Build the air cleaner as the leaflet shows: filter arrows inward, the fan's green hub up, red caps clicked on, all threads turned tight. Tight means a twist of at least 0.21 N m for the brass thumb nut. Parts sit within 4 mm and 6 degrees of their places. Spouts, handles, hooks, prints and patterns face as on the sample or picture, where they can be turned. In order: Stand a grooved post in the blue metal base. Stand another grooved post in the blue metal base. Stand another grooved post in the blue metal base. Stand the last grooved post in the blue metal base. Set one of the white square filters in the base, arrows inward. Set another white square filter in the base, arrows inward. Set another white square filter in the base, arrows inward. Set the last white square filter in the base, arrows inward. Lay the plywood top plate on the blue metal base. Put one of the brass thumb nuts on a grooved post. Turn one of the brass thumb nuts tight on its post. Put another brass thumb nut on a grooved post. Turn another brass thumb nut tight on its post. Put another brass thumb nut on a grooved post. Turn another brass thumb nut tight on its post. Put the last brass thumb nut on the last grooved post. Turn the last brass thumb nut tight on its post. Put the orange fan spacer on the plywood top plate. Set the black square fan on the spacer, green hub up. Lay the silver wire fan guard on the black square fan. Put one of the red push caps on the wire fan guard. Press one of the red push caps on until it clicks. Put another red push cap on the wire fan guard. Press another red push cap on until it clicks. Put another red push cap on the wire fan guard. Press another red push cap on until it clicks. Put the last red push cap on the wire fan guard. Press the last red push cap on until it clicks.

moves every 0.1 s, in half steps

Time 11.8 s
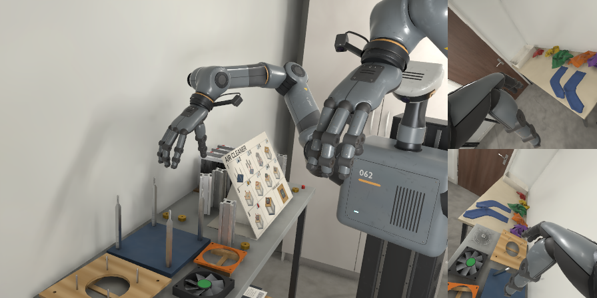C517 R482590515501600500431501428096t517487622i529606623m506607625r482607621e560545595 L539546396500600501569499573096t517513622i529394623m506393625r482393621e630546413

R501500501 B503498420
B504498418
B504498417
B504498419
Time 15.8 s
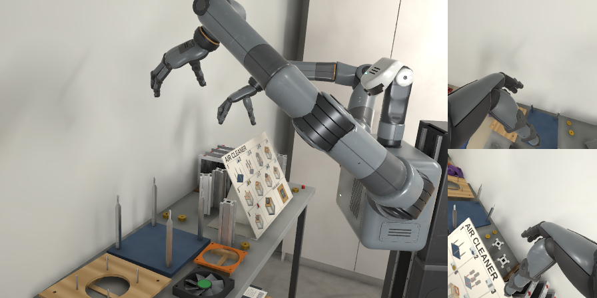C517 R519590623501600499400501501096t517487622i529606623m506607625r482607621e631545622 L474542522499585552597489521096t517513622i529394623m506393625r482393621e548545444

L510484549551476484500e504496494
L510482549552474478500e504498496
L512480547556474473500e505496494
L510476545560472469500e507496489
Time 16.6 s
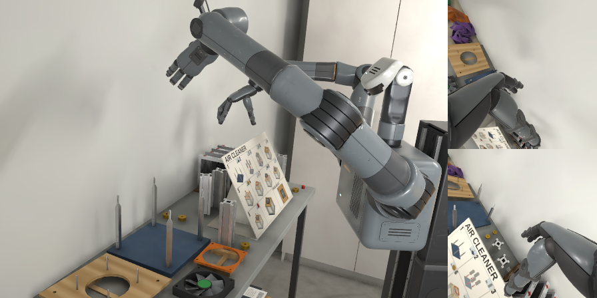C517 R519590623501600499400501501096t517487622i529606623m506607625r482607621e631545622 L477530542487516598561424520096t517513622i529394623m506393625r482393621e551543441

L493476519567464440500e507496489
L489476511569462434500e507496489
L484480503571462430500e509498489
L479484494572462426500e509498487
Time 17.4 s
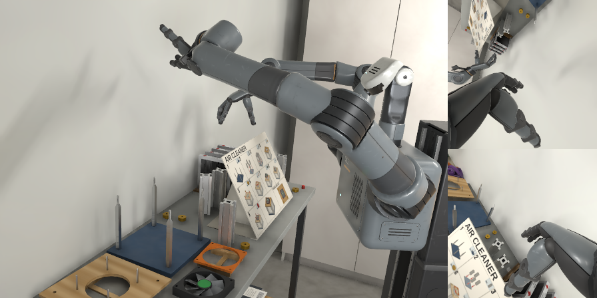C517 R519590624501600499400501501096t517487622i529606623m506607625r482607621e631545622 L464520537419472551475437426096t517513622i529394623m506393625r482393621e555542436

L465480445589460439500e516504469
L475474438579462460500e517506466
L484472431566462477500e517508466
L492468424557460483500e518508468
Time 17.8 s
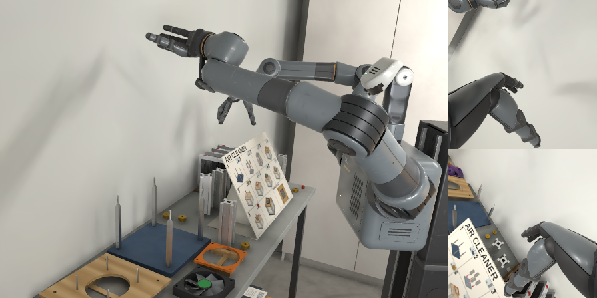C517 R519590623501600499400501501096t517487622i529606623m506607625r482607621e631545622 L459516524403480515487488401096t517513622i529394623m506393625r482393621e559543429

L495466414555458482500e520504470
L497478410558458471500e520500478
L496488420559464461500e519494488
L495502436559472455500e516488497
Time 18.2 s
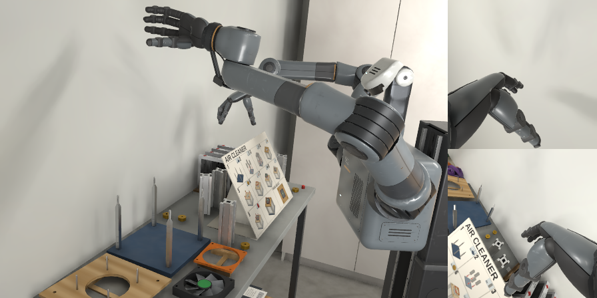C517 R519590623501600499400501501096t517487622i529606623m506607625r482607621e631545622 L457513502403508479523535409096t517513622i529394623m506393625r482393621e563543424

L496514452556480453500
L497518462554484453500
L499522466550484454500
L503526466546484454500
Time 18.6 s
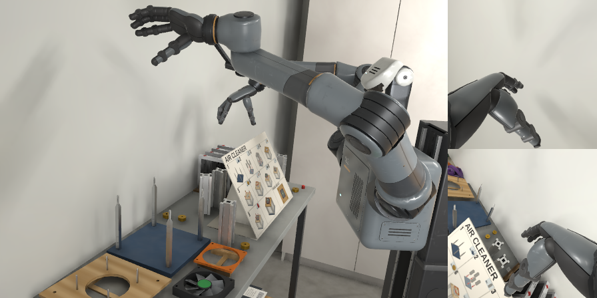C517 R519590623501600499400501501096t517487622i529606623m506607625r482607621e631545622 L457519494416550478550554432096t517513622i529394623m506393625r482393621e565541424

L507530463540484455500e514488501
L511534459537482455500e514488501
L514536455531482455500e512494497
L518540450525484458500e509498493
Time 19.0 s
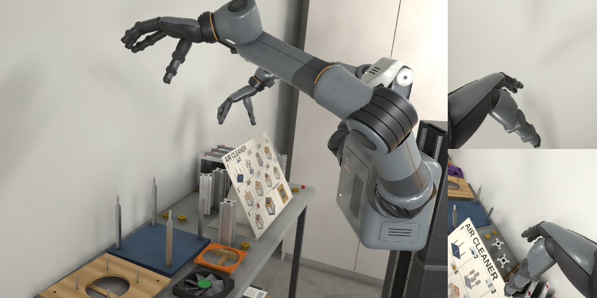C517 R519590624501600499400501501096t517487622i529606623m506607625r482607621e631545622 L461528485440579486575548454096t517513622i529394623m506393625r482393621e568539424

L522540448521486458500e511500491
L528540450517488459500
L530536451513490461500
L533534455509494463500
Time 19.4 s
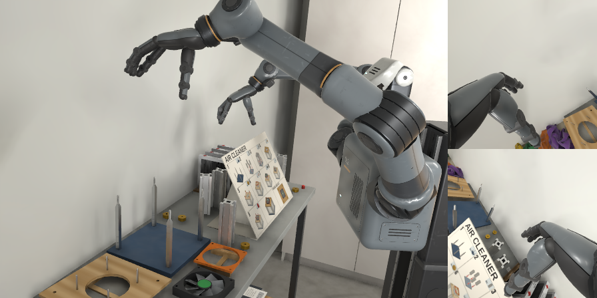C517 R519590623501600499400501501096t517487622i529606623m506607625r482607621e631545622 L467536475464593492588531465096t517513622i529394623m506393625r482393621e570540421

L535532459507496465500
L533528463505500467500
L532522469506502471500
L530518474504502478500
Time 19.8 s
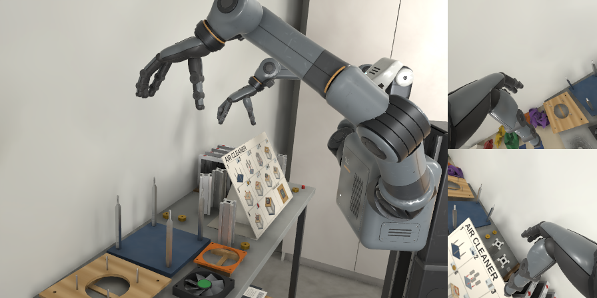C517 R519590623501600499400501501096t517487622i529606623m506607625r482607621e631545622 L476543467490599498594509466096t517513622i529394623m506393625r482393621e571541419

L524514480505502482500
L521510486503502486500
L515506491501502490500
L509504493502502494500
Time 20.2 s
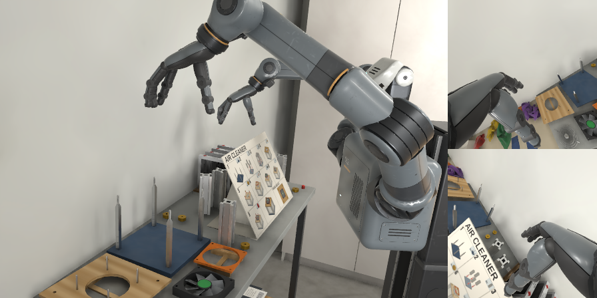C517 R519590623501600499400501501096t517487622i529606623m506607625r482607621e631545622 L481545464499600500594501465096t517513622i529394623m506393625r482393621e572542417

hold
hold
hold
R500488500
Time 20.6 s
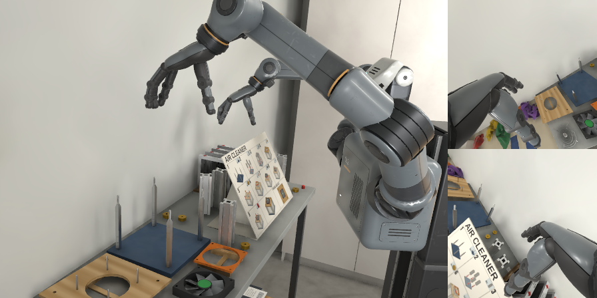C517 R519590623501600499400501501096t517487622i529606623m506607625r482607621e631545622 L481545464500600500594500465096t517513622i529394623m506393625r482393621e572542417

R500478500
R500476500
R502480500e499506508
R502486500
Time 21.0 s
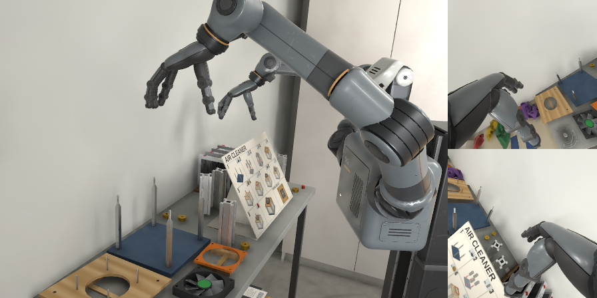C517 R519584623500600499400500501096t517487622i529606623m506607625r482607621e631546622 L481545464500600500594500465096t517513622i529394623m506393625r482393621e572542417

R500496500
hold
hold
hold
R500498496500498500500
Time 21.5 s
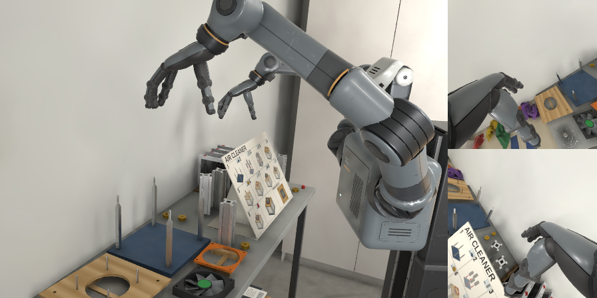C517 R519584623501600500400501501096t517487622i529606623m506607625r482607621e631546623 L481545464500600500594500465096t517513622i529394623m506393625r482393621e572542417

R497496490496496502500
R492494481494492504500e498502504
R488492471493486507500e496502504
R483488461489480511500e495506506 L500500500
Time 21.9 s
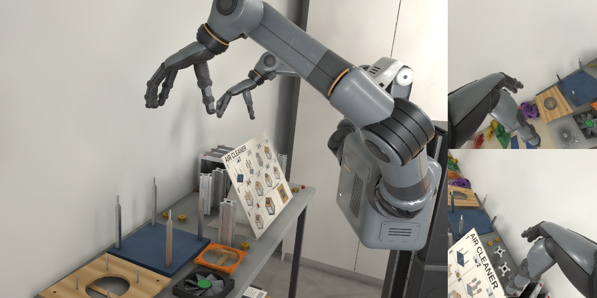C517 R517583618497600495400496492096t517487622i529606623m506607625r482607621e630546623 L481545464500600500594500465096t517513622i529394623m506393625r482393621e572542417

R480484451485478515500e495508508
R478478446483476517500e493508511
R477470442482474520500e491510513
R475464438478472524500e489512515
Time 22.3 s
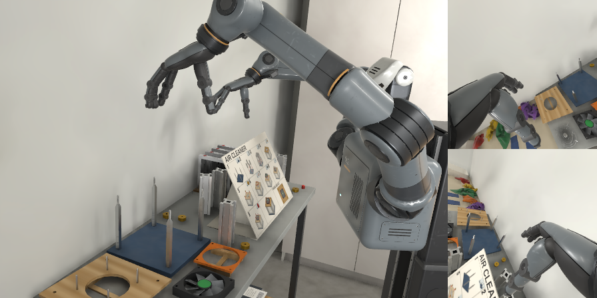C517 R512577605486597480405481475096t517487622i529606623m506607625r482607621e628548626 L481545464500600500594500465096t517513622i529394623m506393625r482393621e572542417

R475458438476472528500e489514515
R473452440474474530500e489514515
R473446444473478532500e485514517
R472442452473482534500e485516517
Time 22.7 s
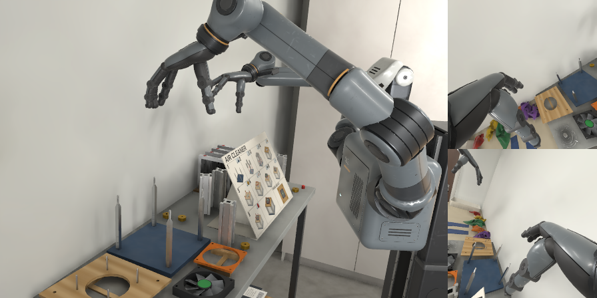C517 R505566592470586458418454465096t517487622i529606623m506607625r482607621e625551629 L481545464500600500594500465096t517513622i529394623m506393625r482393621e572542417

R469442462473488536500e485516517
R466442475471494534500e485518517
R465444487473502532500e485516515
R462452499474510528500e487516513
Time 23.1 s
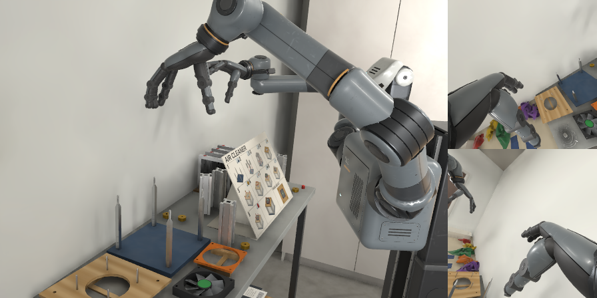C517 R497553587452566442434430475096t517487622i529606623m506607625r482607621e622554632 L481545464500600500594500465096t517513622i529394623m506393625r482393621e572542417

R461460511476518522500e489514513
R462472523481524516500e493512511
R464490531487528507500e498510506
R469508537492532497500e502508504
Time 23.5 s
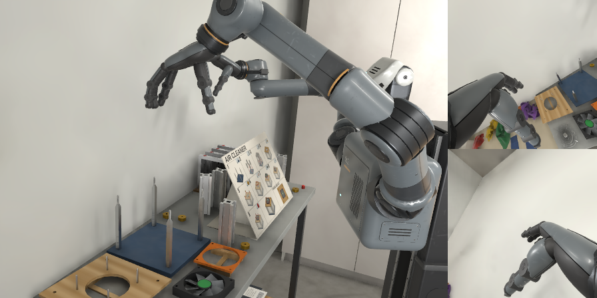C517 R489548591438554443438422494096t517487622i529606623m506607625r482607621e620556634 L481545464500600500594500465096t517513622i529394623m506393625r482393621e572542417

R477524536497534488500e506508504
R487544535504532480500e508506501
R499564532512526469500e508506501
R509572533517522463500e508506501
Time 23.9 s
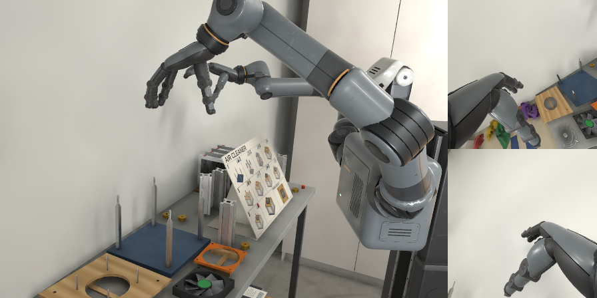C517 R486559601437567462425434508096t517487622i529606623m506607625r482607621e621558635 L481545464500600500594500465096t517513622i529394623m506393625r482393621e572542417

R524578524525512458500e506506502
R532574524529504458500e502508504
R538564521529496458500
R542554521527492460500
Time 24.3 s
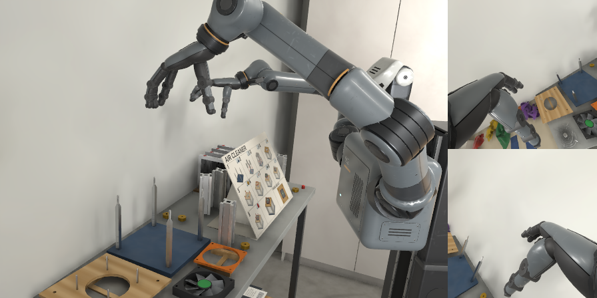C517 R494576606461590479408460498096t517487622i529606623m506607625r482607621e622559635 L481545464500600500594500465096t517513622i529394623m506393625r482393621e572542417

R542542521525488464500
R542532521524484468500
R541524517522480472500
R539516515518480474500
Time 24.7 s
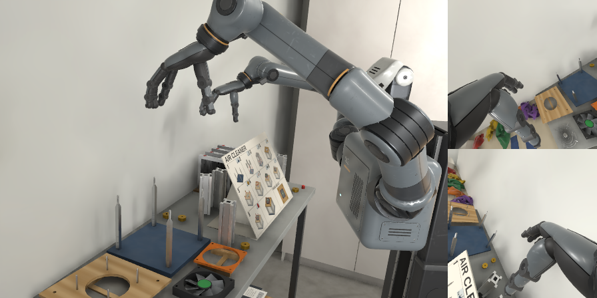C517 R504583611485598491403483481096t517487622i529606623m506607625r482607621e621560636 L481545464500600500594500465096t517513622i529394623m506393625r482393621e572542417

R535512513514482479500
R529508510513484483500
R523506506509486485500e489510507
R518504505507490487500
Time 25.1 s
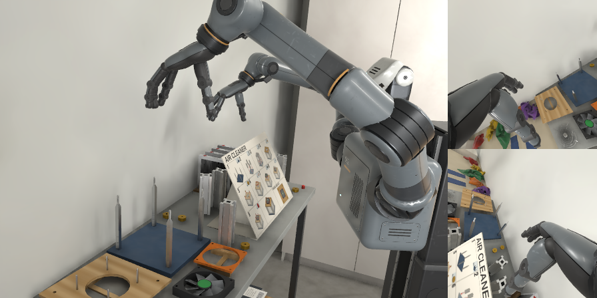C517 R511584613498600498405497469096t517487622i529606623m506607625r482607621e620561637 L481545464500600500594500465096t517513622i529394623m506393625r482393621e572542417

R512502505505492492500
R506500502
hold
hold
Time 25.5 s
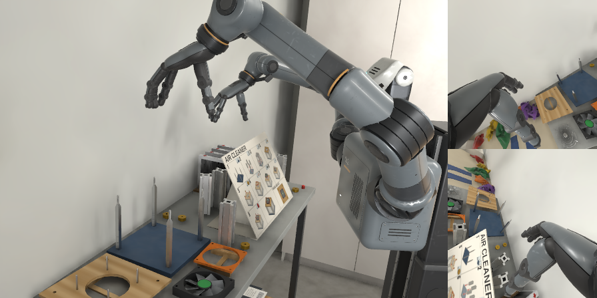C517 R512585613500600500406500466096t517487622i529606623m506607625r482607621e619562637 L481545464500600500594500465096t517513622i529394623m506393625r482393621e572542417

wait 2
Lm500504500
Lm500524498r501516502
Lm500551481r504543493
Li500501500m500556457r505562466
